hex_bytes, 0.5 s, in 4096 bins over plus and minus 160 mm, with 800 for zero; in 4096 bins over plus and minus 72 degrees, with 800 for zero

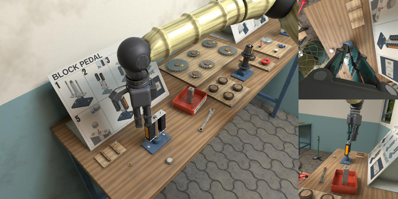R -52 517 492, 1 100 0, -16 0 99, 16. Camera 667, -4 66 75, 100 6 0

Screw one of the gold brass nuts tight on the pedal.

7997407F8802803184DA4
